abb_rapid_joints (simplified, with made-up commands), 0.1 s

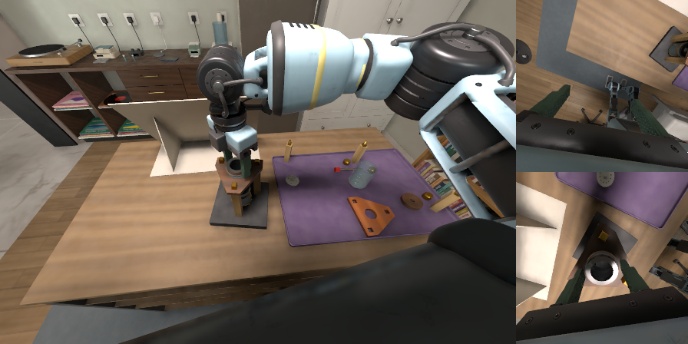R joints 132 19 -97 94 -78 87 -42, 495 -45 186, 0 -1 -100, -90 -44 1, 64. L joints 156 64 -82 121 -51 115 -113, 329 300 383, 0 0 -100, 0 -100 0, 110. Torso joints 384. Base. Camera 197 -20 502, 62 -17 -76, -26 -97 0
T_ROB_R: MoveAbsJ [131.9,18.7,-96.8,94.3,-77.8,87.2,-41.6], v10, fine, tool0;
T_ROB_R: g_MoveTo 63.6;
T_ROB_L: MoveAbsJ [156.1,64.2,-81.7,120.8,-51.5,115.3,-113.1], v10, fine, tool0;
T_ROB_L: g_MoveTo 110.0;
Set_torso [383.9];
Set_base [0.0,0.0,0.0];

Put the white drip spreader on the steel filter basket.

T_ROB_R: MoveAbsJ [133.3,19.3,-95.6,93.9,-76.3,89.0,-42.3], v100, fine, tool0;
